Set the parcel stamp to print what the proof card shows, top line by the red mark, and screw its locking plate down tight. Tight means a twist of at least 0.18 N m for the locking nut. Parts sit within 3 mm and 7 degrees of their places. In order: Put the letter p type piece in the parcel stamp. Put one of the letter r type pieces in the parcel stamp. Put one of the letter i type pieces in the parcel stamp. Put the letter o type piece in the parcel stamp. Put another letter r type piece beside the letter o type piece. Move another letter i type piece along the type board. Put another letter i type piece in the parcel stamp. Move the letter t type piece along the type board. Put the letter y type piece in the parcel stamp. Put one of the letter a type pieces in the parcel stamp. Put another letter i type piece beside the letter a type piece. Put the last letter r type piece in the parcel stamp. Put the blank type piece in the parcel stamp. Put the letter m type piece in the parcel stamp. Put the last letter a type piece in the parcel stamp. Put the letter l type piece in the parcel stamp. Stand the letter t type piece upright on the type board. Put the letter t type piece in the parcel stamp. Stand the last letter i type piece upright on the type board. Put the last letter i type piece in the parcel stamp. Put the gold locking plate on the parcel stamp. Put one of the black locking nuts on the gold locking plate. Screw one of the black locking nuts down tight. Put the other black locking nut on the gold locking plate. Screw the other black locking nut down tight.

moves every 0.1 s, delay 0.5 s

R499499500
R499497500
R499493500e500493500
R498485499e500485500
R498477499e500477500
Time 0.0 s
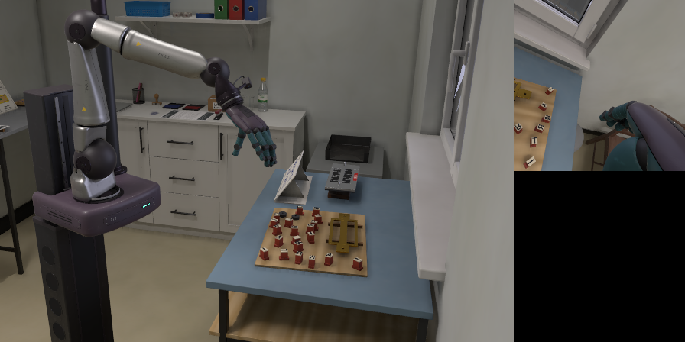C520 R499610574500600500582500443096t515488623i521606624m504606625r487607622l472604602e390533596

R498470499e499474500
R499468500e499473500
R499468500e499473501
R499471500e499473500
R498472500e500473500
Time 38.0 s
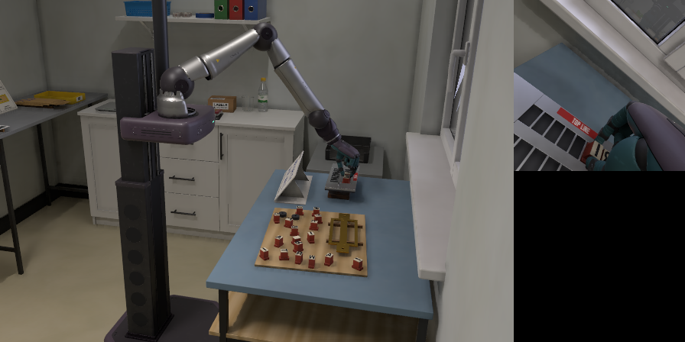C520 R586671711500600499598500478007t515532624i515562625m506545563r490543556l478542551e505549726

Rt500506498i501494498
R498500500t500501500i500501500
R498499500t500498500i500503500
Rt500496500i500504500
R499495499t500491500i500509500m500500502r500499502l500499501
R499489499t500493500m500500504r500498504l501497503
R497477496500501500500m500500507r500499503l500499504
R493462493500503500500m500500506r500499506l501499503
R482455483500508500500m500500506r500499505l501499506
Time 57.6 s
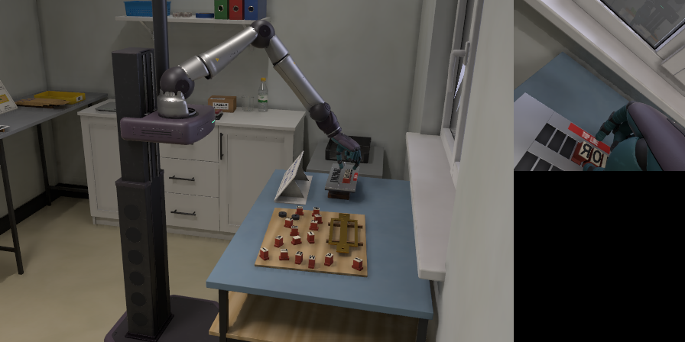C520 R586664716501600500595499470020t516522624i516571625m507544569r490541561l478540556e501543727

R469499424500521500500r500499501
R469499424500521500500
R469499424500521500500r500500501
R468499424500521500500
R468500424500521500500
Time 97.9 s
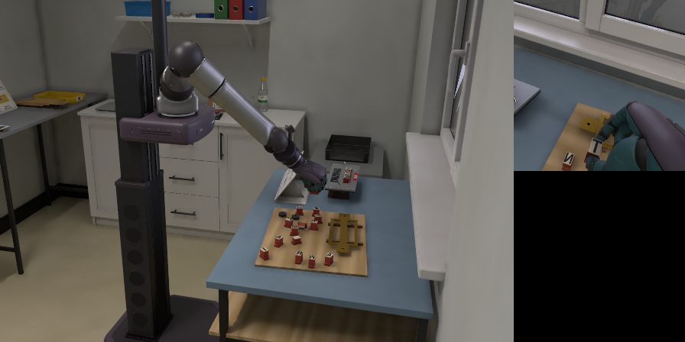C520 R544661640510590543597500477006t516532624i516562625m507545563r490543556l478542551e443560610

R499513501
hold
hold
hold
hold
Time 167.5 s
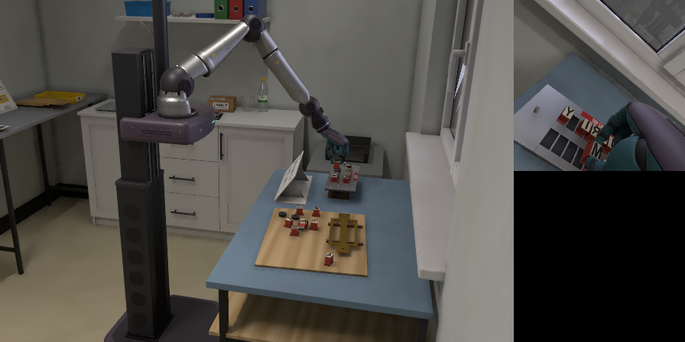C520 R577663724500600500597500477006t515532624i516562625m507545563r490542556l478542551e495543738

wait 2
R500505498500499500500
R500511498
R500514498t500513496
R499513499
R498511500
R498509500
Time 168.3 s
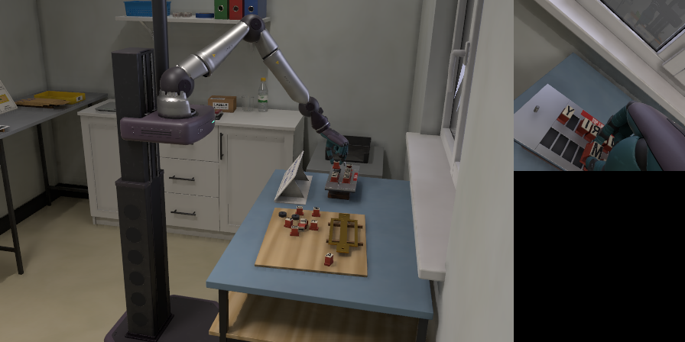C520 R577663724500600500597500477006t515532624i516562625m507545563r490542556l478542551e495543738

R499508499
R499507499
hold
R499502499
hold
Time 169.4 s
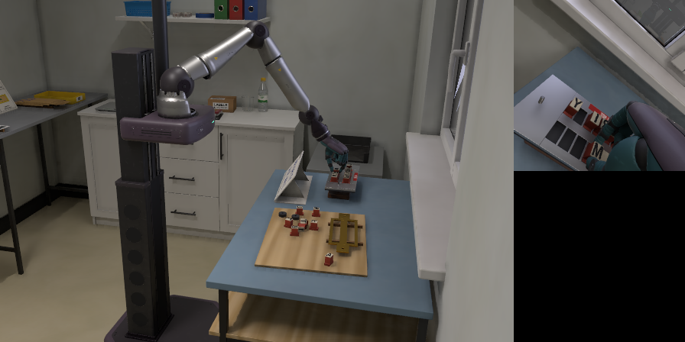C520 R577671723500600500597500477006t515532624i516562625m507545563r490542556l478542551e498548738

R499485497t500492500i500508500m500499505r500497503l501498505
R499477486499497500500t500495500i500505500m500498507r500498506l500499503
R501473470498493500500m500499507r500499504l501498505
R502478449497489500500m500500506r500500503l500499504
R504487432496485500500r500500502
R503495422496482501500r500500502
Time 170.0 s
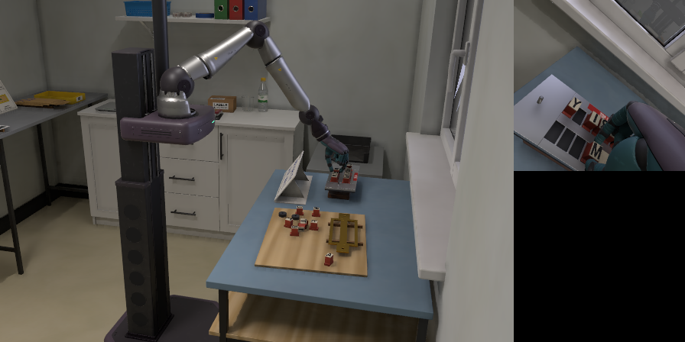C520 R577670723500600500597500477016t515526624i516568625m507545564r490542557l478542552e498547737

R503497419496481500500i499500500r500500502l501500501
R501497418496481500500r500500502l501500501
R500497418495481499500r500500502
R498498418495481499500l500500501
R495499418495481498500
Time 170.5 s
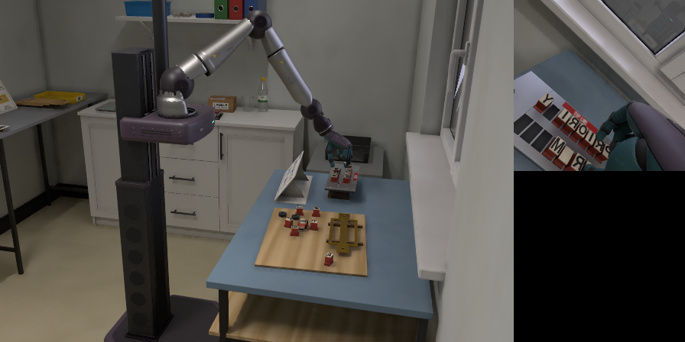C520 R578662705500600496600500491020t515522624i516571625m507543573r490540563l478539558e503536709

R493499417496481498500
R490499417496480498500
R487499416496480497500
R483498416495480497500
R480498416495481497500e435562433
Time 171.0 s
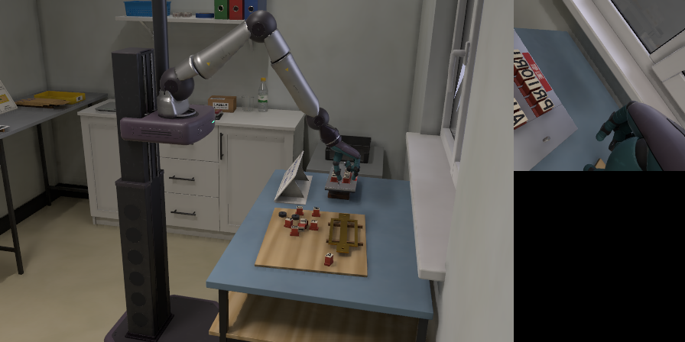C520 R579662674501599489599501516020t515522624i515571625m507543574r490540566l479539559e502537671

R477498418496481497500e441561450
R474499420496480496500e450557464
R472500422496480496500e458553475
R470502423496479496500
R468504424496480496500
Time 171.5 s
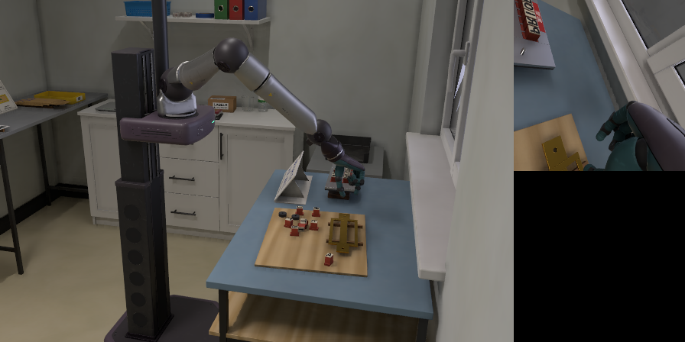C520 R575662639508598483590501544020t515522624i515571625m507543574r490540566l478539560e479555626

R466511426496480496500
R467517431497481496500
R473528445497484496500
R481534461498489497500
R488532478498493499500
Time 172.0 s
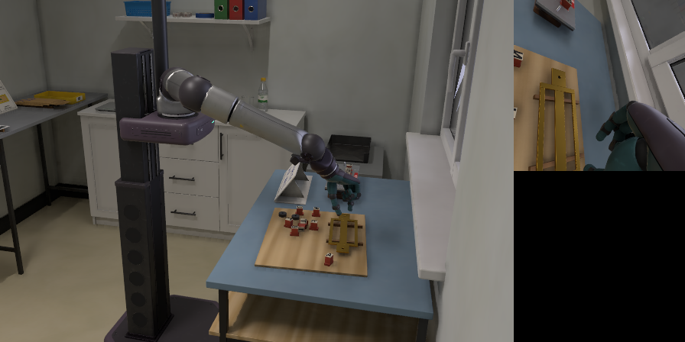C520 R564662601519596480571500570020t515522624i515571625m507543574r490540566l478539560e456582609

R493524490
R496513497
hold
R499501501500500500500
hold
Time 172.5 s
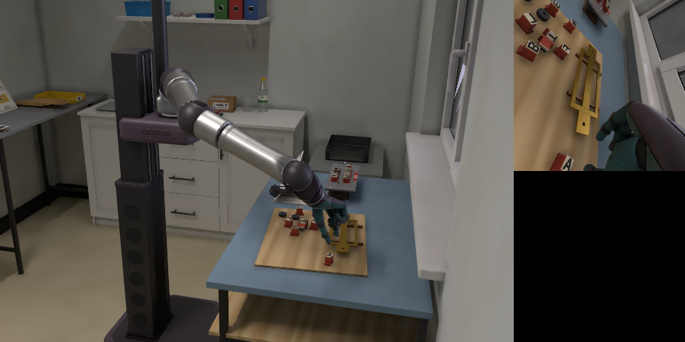C520 R554670577529594483554499584020t515522624i515571625m507543574r490540566l478539560e459596610

hold
hold
R499509502t501503500i501497500
R499517502t501517496i502484496m500500499r500501498l501500498
R499517502t501505499i501495499m499500500r500501500l501500500
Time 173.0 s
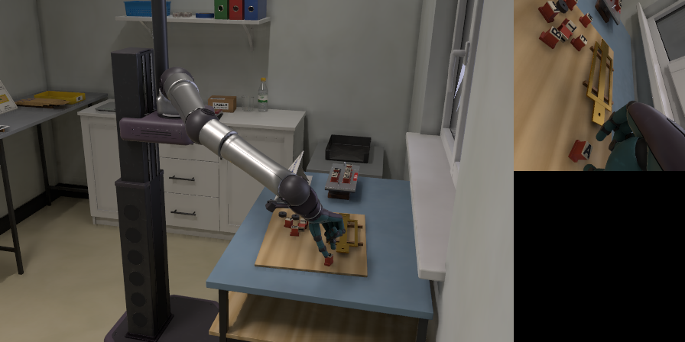C520 R552677574529594483551500586020t515522624i515571625m507543574r490540566l478539560e463601613

Rt501519495i502483495m500500498r500500498l500500498
Rt500498501i500502501m500500501r500500501l500500501
Rt500505499i500495499m500500498r500500498l500500498
Rt501509498i501491498m500500497r500500497l501500497
Rt501505499i501494499l501500497
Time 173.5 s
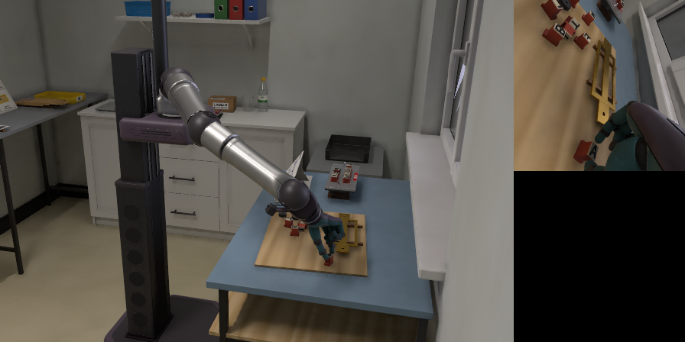C520 R552680574529594483551500586008t516530623i516563623m507543573r490540565l479539559e464602613

Rt501506499i501494499m500500497r500500497l501501498
Rt501507498i501493498m500500497r500500497l500500498
R500495501t501510497i501490497m500500497l500500498
R500486501m500500497r500501497l500500498
R504469506500501500500t501510498m500500497l500501498
R510451516500504500500m500500497r500501498l500501498e477470487
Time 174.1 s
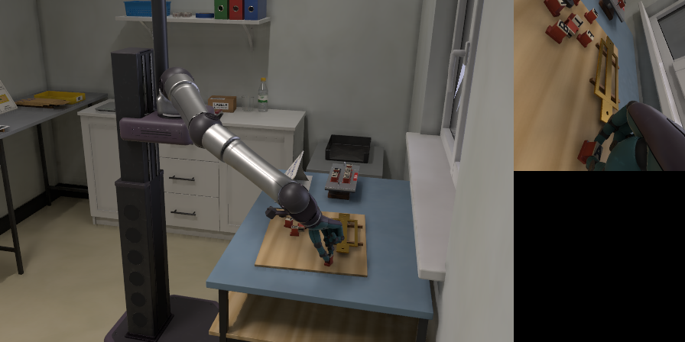C520 R552682574529594483551500586006t515531623i516562624m507543570r490540562l479539556e464604614

R520445530500508500500m500501498l500501498e476462487
R532451546500512500500t501511497i501489497m500501498r499501498
R541463559500515500500
R546476567500517499500
R546485571500518499500
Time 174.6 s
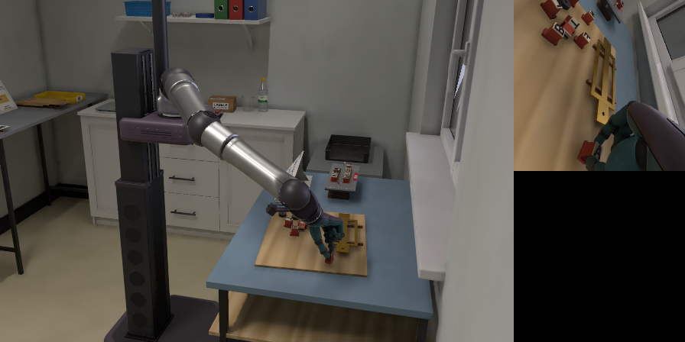C520 R553676575529594483552500586006t515532623i516562624m507544565r490541558l479540553e461598612

R544492574500519499500
R541496576500520499500
R537498579500520499500
R532499580500520499500
R527499580500519500500
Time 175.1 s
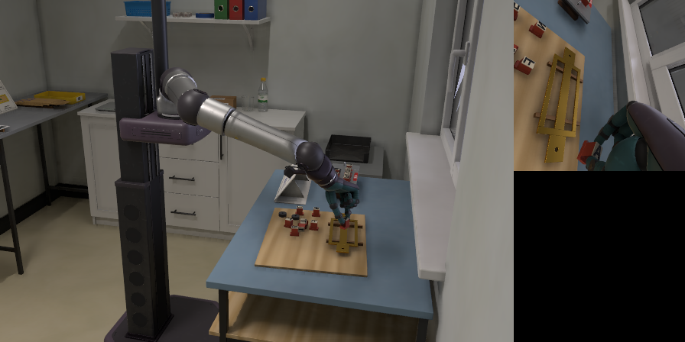C520 R568659596525594477567500574006t515532623i515562624m507545563r490542556l478541551e460581611

R521498578500519500500
R516497573500518499500
R511496569500517499500
R506496567499517499500
R502496568499516499500
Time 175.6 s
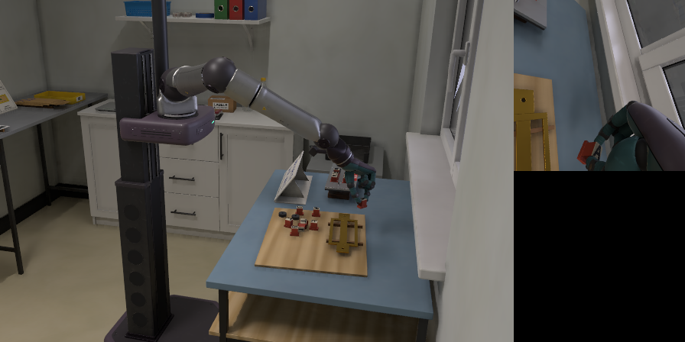C520 R583658625518594471584501554006t515532623i515562624m507545563r490542556l478541551e477562622

R499497570499516499500
R496498573499517500500
R492498576499518500500
R488498580499518500500
R485499582499517500500
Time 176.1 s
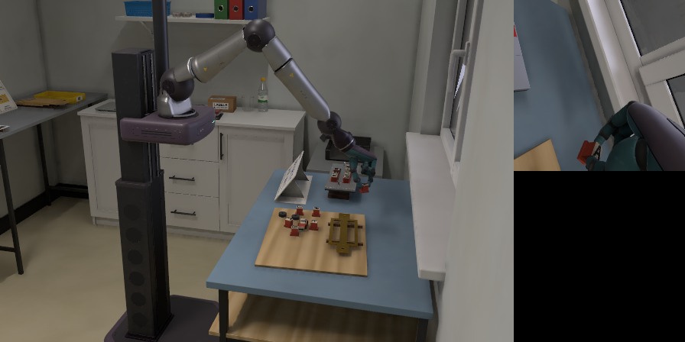C520 R590659656510594468595500531006t515532623i515562624m507545563r490542556l478541551e503541667

R482500582499517501500e460533602
R480501582500517501500e455536589
R480504576500516500500e457537572
R481508567499514500500
R485512549499510500500
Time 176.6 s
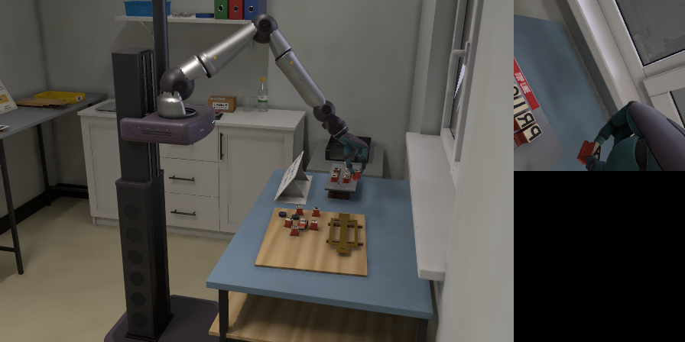C520 R588658691502594466600499504006t515532623i515562624m507545563r490542556l478541551e501544729

R490514528499506501500
R495512511
R497508503
hold
hold
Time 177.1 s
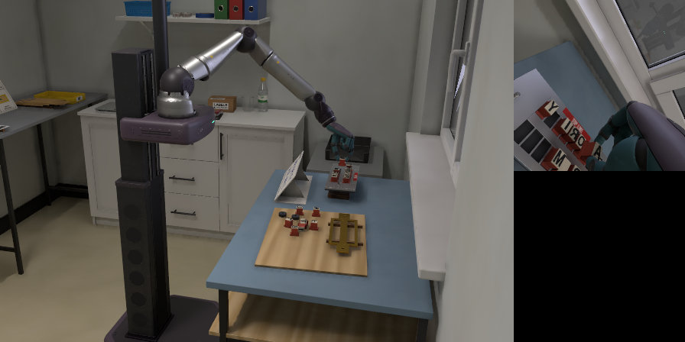C520 R580659723494594467598499481006t515532623i515562624m507545563r490542556l478541551e484558759

hold
R499499499
R499500499
R500505499
R500511499501499500500
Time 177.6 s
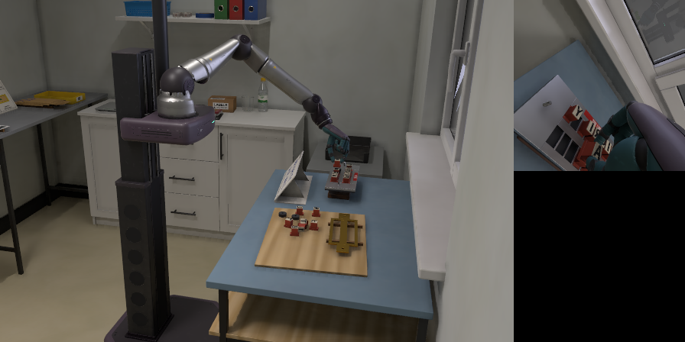C520 R578663728492594466597500477006t515532623i515562624m507545563r490542556l478541551e483562761

R500513499
R500513499
R499510499
R499509499
R499508499
R499507499
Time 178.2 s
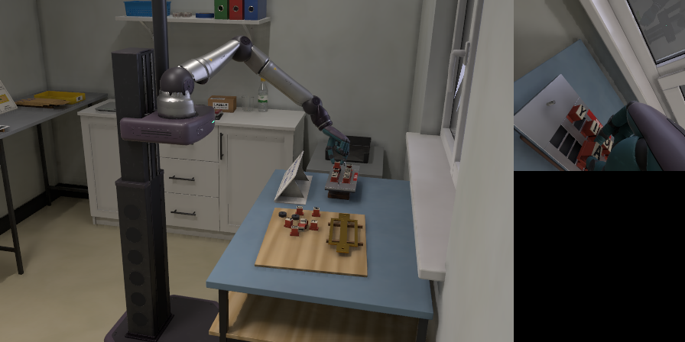C520 R579666729492594467598500478006t515532623i515562624m507545563r490542556l478541551e484563761

R499506499
hold
hold
Rt500509498i501492498r500501500
R499500499t500503499i500497499
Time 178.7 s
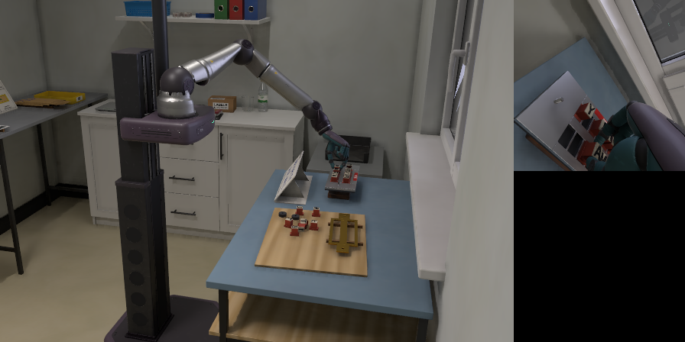C520 R579670729492594467598501478006t515532624i515562624m507544563r490542556l478541551e485567761

R499499499t500499500i500501500r500499500
R499497499t500497500i500503500r500499500
R498492499t500495500i500505500
R498486497500502499500t500493500i500508500m500500504r500500503l500500503
R495477491501509499500i499506501m500498507r500499503l500499503
R490473482502518499500m500499509r500499507l500500505
R484478469503530499500i500502501m500500507l501499504
R480487460503540498500m500500502r500499504l500500503
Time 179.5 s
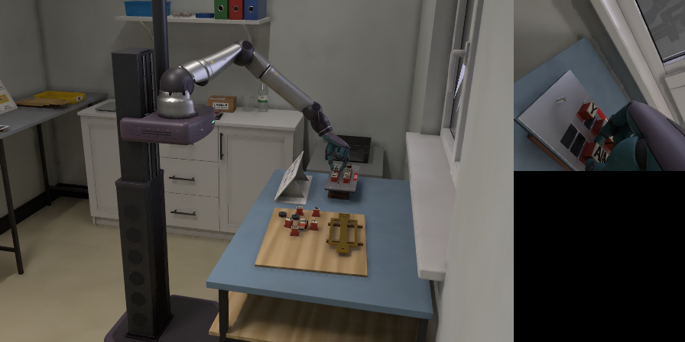C520 R579671729492594467598501478010t515529624i515564624m507544563r490541556l478541551e485567761

R477494454503546498500t500500501m499500502r500500502
R476497452503548497500m499500502r500500502l500500502
R475498451503549496500
R474499450503549496500r500500502
R474499450502549496500l501499501
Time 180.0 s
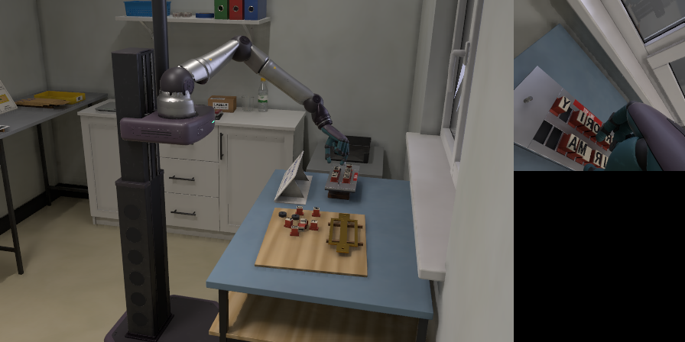C520 R575662722486595472590500456020t515523624i515571625m507543572r490540563l478540557e483563761

R474499450501549496500
R474500451500549496500
R473499452500549496500e525511476
R473499452499549496500
R473499452499549496500
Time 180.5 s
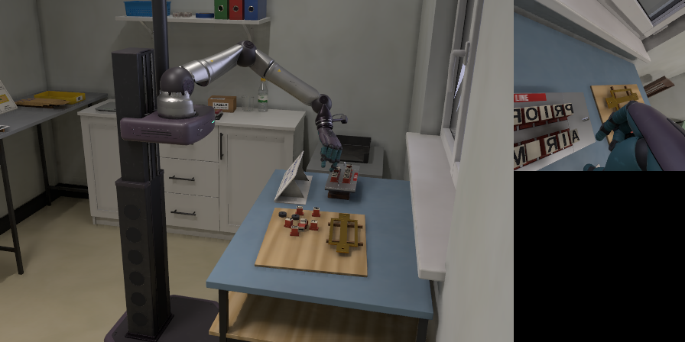C520 R564661700478597493533500405020t515523625i515572626m506543574r490540566l478540559e490569757

R473499452498549496500
R473499452498548496500
R473499453497548497500
R473500453497548497500
R473500453496548498500e523508454
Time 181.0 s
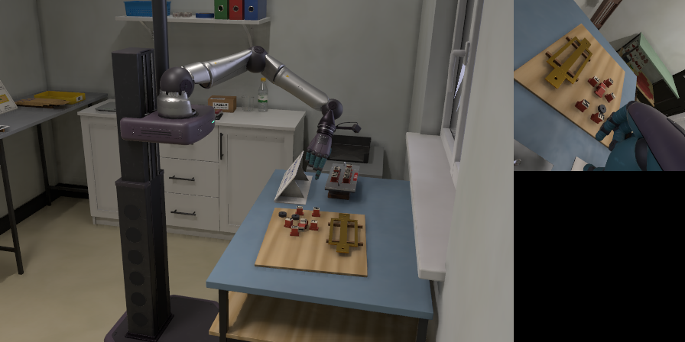C520 R554661683484599505468500405020t515523625i515572626m506543574r490540566l479539560e499572749

R473501453496549499500e521510451
R473503454496549499500
R473506454496548500500
R473510454496548500500
R474516455496546501500
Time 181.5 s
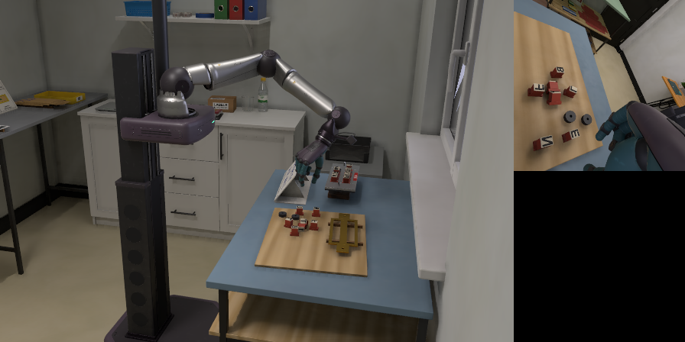C520 R543662661496600509410500456020t515523625i515572626m506543574r490540566l479539560e512574728

R478525461496541501500
R483531470497532501500
R488530481498521501500e502522468
R493523490499511500500e501518482
R497514496e500511492
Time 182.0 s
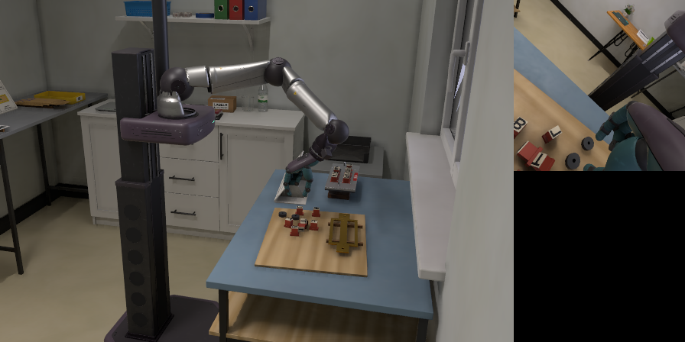C520 R532665641501600503404500527020t515523625i515572626m506543574r490540566l479539560e519578705

Re500506496
hold
hold
hold
hold
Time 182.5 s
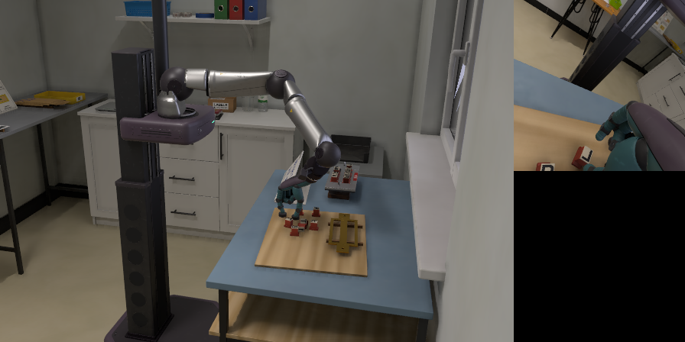C520 R527676633499600500416500555020t515523625i515572626m506543574r490540566l479539560e520585691

hold
R499499501
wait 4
R499510500t500504499i500496499
R499518500500499500500t501512498i501489498m500500498r500501498l500500498
R498518500t500505499i500495499m500501500r500500499l500500499
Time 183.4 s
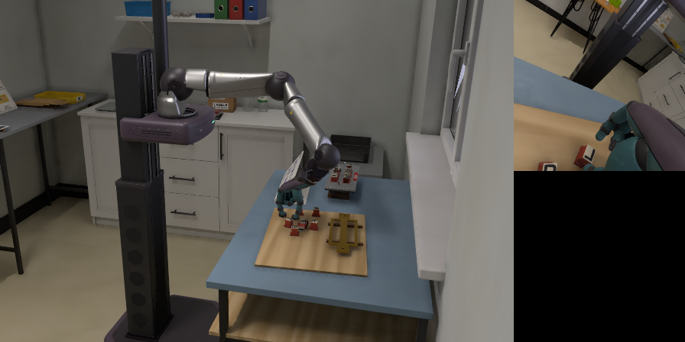C520 R528677633500600500416500555020t515523625i515572626m506543574r490540566l479539560e520586691

Rt501512497i501489497m500500498r500501498l500500498
Rt500495501i499504501m500500502r500500501l500500501
hold
Rt500492502i499506502
Rt499497501i499502501
Rt500506500i500495500
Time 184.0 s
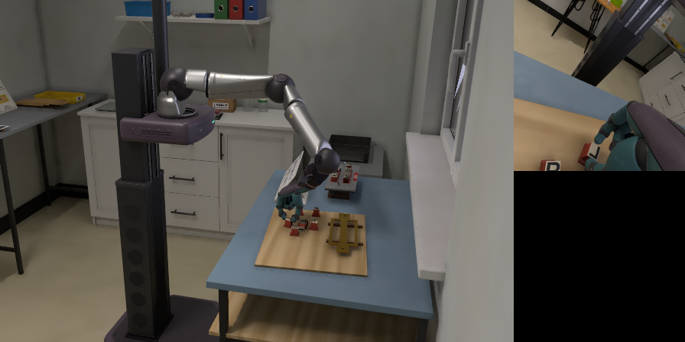C520 R528681633500600500416500554009t515530623i516565624m506543573r490540565l479539558e520588691

Ri500493500
Ri500493500
Rt500505499i500495499m500500499
Rt500510497i501490497m500500497r500500497l501500498
Rt501513496i502489496
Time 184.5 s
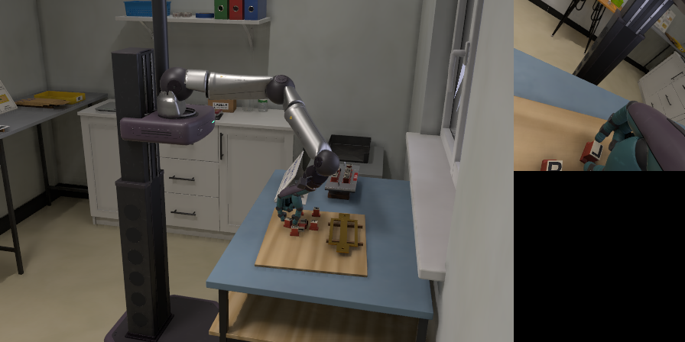C520 R527682633500600500416500554017t515525625i515569626m506543574r490540566l478539559e520589690

R499495500t501510497i502491497m500500497r500500497l501500497
R499486500t501510497i502490497m500500497r500500497
R502471504500495500500t501511497i502489497m500500497r500500497l501500498
R506454513500487500500t501513496i501487496m500500497r500500497l500500498e499475530
R512448526500476500500m500500497r500500497l500500498e497473547
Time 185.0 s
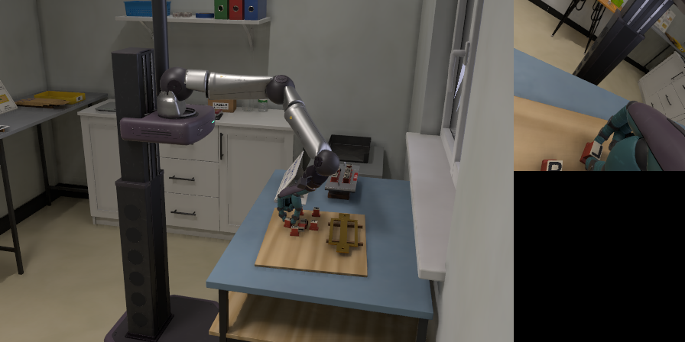C520 R527682633500600500416500554006t515531624i515563626m506543573r490540566l479539559e520589690

R518454538500465500500i501488496m500500497l500500498
R522466546500457500500t501511497m500500497r500501497l500501498
R524477549500453500500i502489497m500500497l500501498
R524485550500452501500
R524491550500452501500m500501498r500501499l500501499e475496564
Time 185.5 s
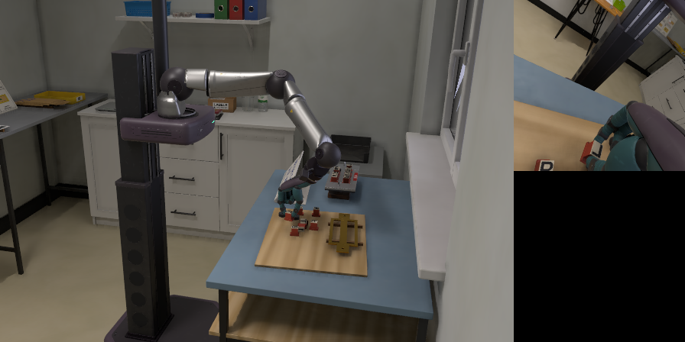C520 R528674634500600500413500549006t515532624i516562625m506544569r490540561l479539555e520583694

R524494550500452500500t501510497i501490497l500501499
R524496550500453500500t501509498i501491497m500501499r499501499
R524497550500453500500t501508498r499501499l500501499
R524499550500453500500i501492498
R524500550500452500500r500501499
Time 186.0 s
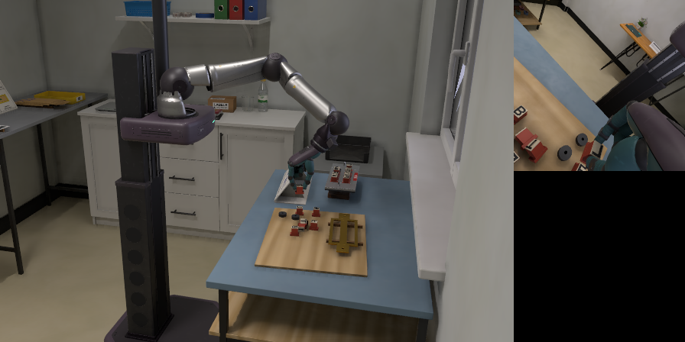C520 R538659652501600500400501492006t515532624i516563625m506544564r490541557l479540552e515574722

R524500550500452500500t501510497i501491497e463495540
R524499550499452499500
R524499549499452499500t501508498i501492498
R524499550500452499500t501509498i501490498
R524499549500453500500t501512496i502487496
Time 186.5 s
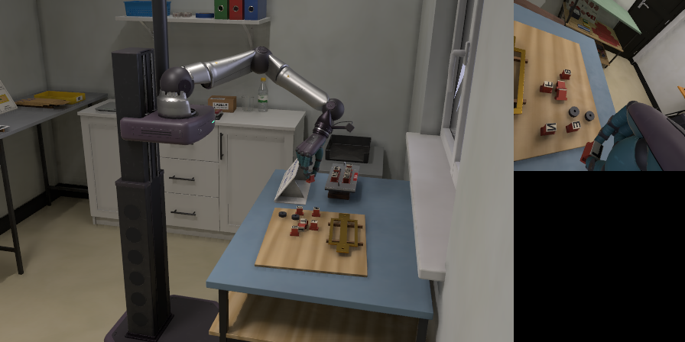C520 R548658674500600500430500429007t515532624i515562625m506545563r490542556l478542551e502571745

R524499550500453500500t501511497i502488496
R524499550500453499500t501509498i502491497
R524499550500452499500t501507498i501493498
R524499550501452499500r500500501l501500501
R524499549501452500500
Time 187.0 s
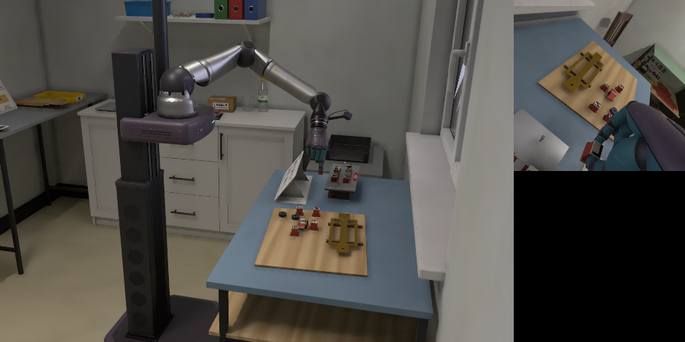C520 R560658698500600500501500400006t515532624i515563626m506545563r490543556l478542551e485566761

R524500548501453500500m500500501
R522502546500456499500t501509498i502491498
R520506540501461499500t501510497
R515509530501471499500m500500499r500501499
R509511518501482499500t501509498i501491497l500500499
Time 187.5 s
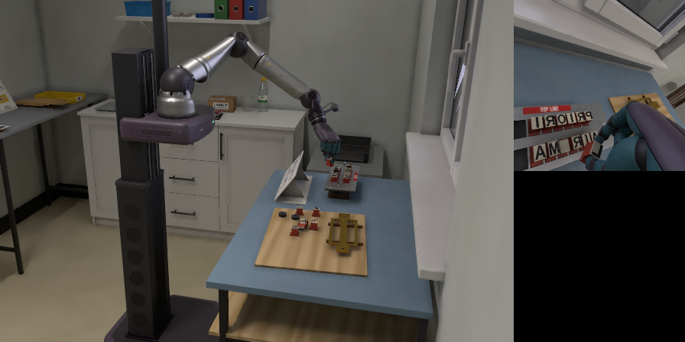C520 R570658717499600500560500420007t515532624i515563625m506545563r490543556l478542551e480559762

R503510508t500506498i500492497
R500507502t500505499i500493498m500500501r500499500l500499500
Rm500500502r500499501l500499501
Rt501510497i501491497
Rt501511497i502489497m500501500
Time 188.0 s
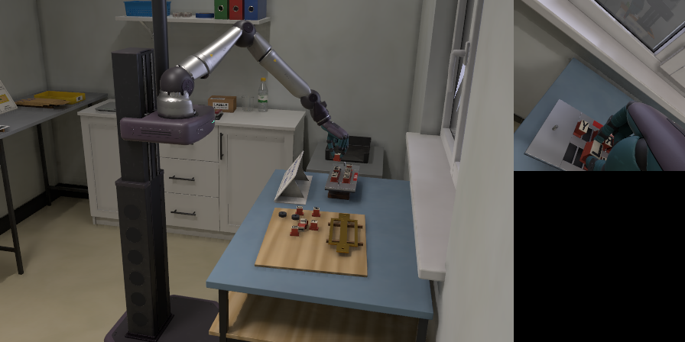C520 R580661737499600499596500473006t516533624i516563626m506545563r490543556l479542551e489548749

Ri501490497r499501499
Rt501511497i502489497m500500499l500501499
hold
hold
R499498498
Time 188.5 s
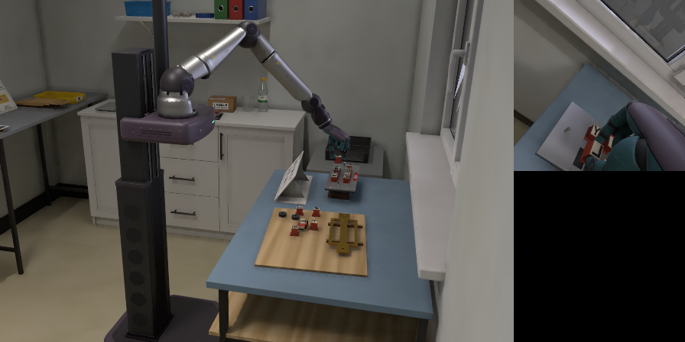C520 R581663738500600500597500477007t515532624i515563625m506544564r490542557l478541552e490549748

hold
Rt501510497i501490497
Rt501509497
Ri501491497
hold
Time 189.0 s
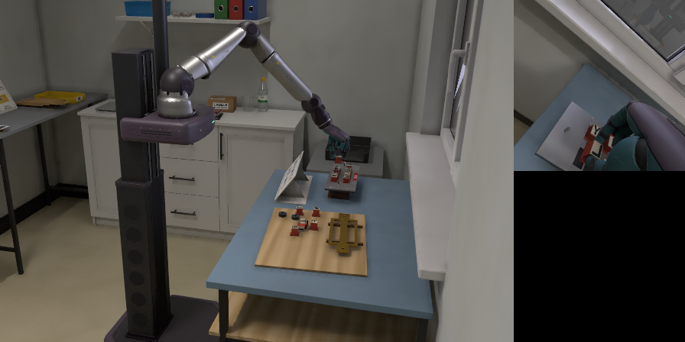C520 R581663738500600500597500477006t516533624i516563625m506545563r489543556l478542551e490549748

R498500499t501511497i502489497
R498506499t501513496i502487496
R498512499500499500500t501514496i502486496
R498514499
R499513499
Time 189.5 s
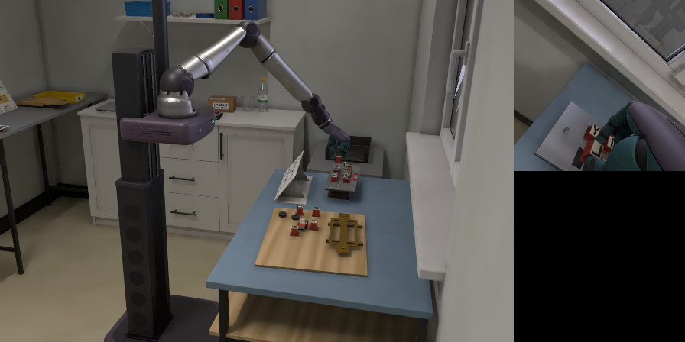C520 R581663738500600500597500477006t516532624i515563625m506545563r489543556l478542551e491549748

R499510500t501513496i502487496
R499509500t501512497i502488497
R499508500t501511497i502489497
R499507499t501510497i502490497
R499505499t501508498i501491497
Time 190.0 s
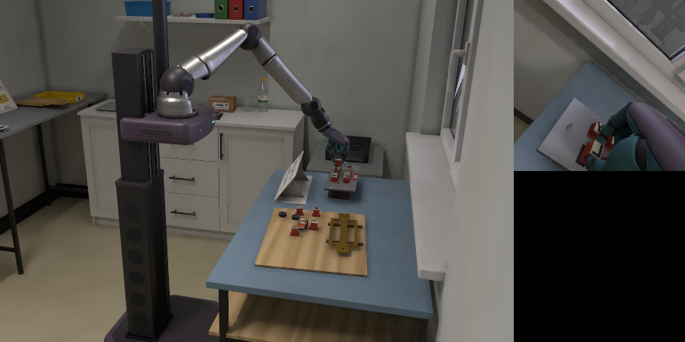C520 R581667738500600500597500478006t516533624i515563625m506545563r489543556l478542551e492552748

Rt500506499i500493498
Rt500505499i500494499m500500501r500499501l501499501
Rt501507498i501494498m500500502
Ri501494498r500499502l501499502
Rt501505499i501495499m500500502
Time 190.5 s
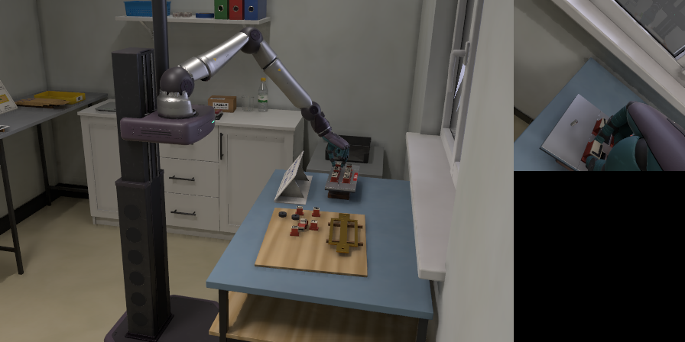C520 R581671738500600500597500477006t516532624i516563625m506545563r489543556l478542551e493555748

Rt500502500i500498500m500500501
R498499499t500500501i500500501m500500499r500500499l500500499
Rt500498500i500502500
R498498499t500496500i500504500
R499494500t500492499i500506499m500500502r500500502l500500501
R499488500t500494500l501498503
R497481493i500502500m500499507r500499506l501498505
R492473481t500499500m500499507r500500504l500500504
R485474462m500499507r500500504l500500503
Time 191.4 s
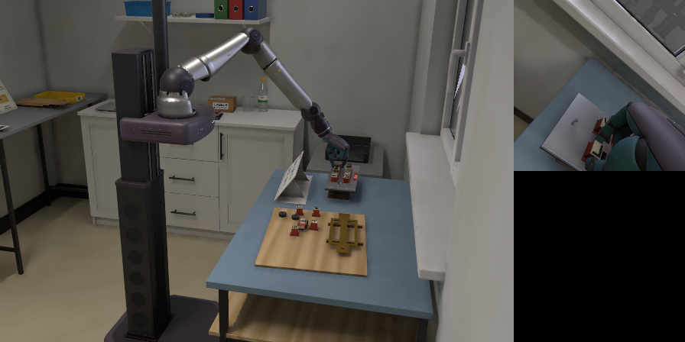C520 R580671738500600500597500477009t515531625i515565626m507545564r490542557l478541552e493555748

R477481444499499500500m500500503r500500502
R472491430m500500502r500500502l501499503
R469497425498498500500l501500502
R468499424r500500502
R468499424499498501500r500499501
